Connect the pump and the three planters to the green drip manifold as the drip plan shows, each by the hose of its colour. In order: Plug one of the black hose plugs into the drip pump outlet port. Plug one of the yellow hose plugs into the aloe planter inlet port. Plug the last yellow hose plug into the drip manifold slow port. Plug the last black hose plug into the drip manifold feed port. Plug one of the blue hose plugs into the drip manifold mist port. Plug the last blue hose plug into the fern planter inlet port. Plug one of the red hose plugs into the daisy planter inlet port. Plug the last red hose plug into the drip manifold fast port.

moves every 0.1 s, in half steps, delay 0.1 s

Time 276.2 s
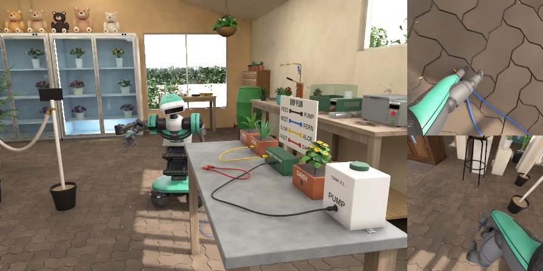C511 R344639825518589458402518497013t517527607i517567608m506543575r490540566l479539560e302615902 L516805875505557418467423445048t568413587i534354593m506346602r477352593l451378584e499678918

hold
hold
Ll499498497
Lt499498498i499500501
Lt498494495i497501502m499497496r501500500l500498497
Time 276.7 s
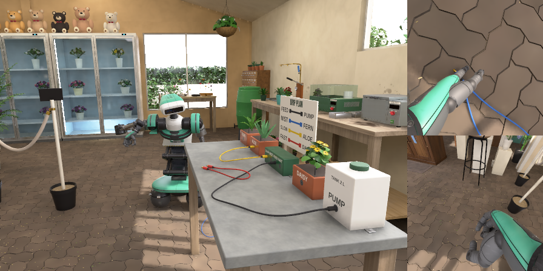C511 R344639825518589458402518497013t517527607i517567608m506543575r490540566l479539560e302615902 L516805875505557418467423445048t568413587i534354593m506346602r477352593l451377584e499678917

Lt492487491i494502503m499500499r503502502l503498499
Lt493488491i494502502m498499499r504502503l506498499
Lt492492495m499498498r504501501l507500502
Lt492495498m499499499l506501503
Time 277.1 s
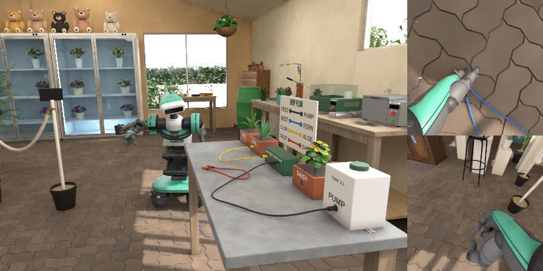C511 R344639825518589458402518497013t517527607i517567608m506543575r490540566l479539560e302615902 L516805875505557418467423445033t561399576i527357597m506346602r480355598l457376583e499678917

Lt495497498m498499499l503501501
Lr502498498l501499499
Lr503498497l501500500
Lm497499498r503498497l500501501
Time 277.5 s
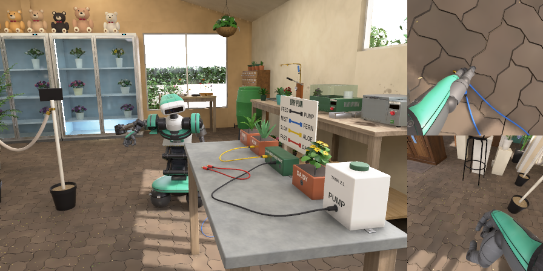C511 R344639825518589458402518497013t517527607i517567608m506543575r490540566l479539560e302615902 L516805875505557418467423445030t556396574i527357596m506346602r481356599l460376584e499678917

Lm497499498r503499497l500501501
L500498500r503498496
L501486502501498502500m496499497r503497495
L503468501501496502500m496499497r503497494e530484565
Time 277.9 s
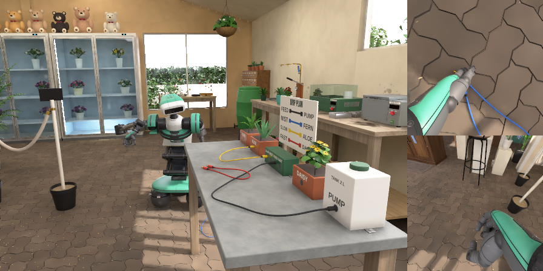C511 R344639825518589458402518497013t517527607i517567608m506543575r490540566l479539560e302615902 L516805875505557418468423445029t556396574i527357596m506347603r482357600l460377585e500677920

L507456501499494503500r503497493e545476570
L504452500500494504500m496499496r504497494
L499456503501494506500m496500498r504496493
L479466502501488513500m496502499r504499499
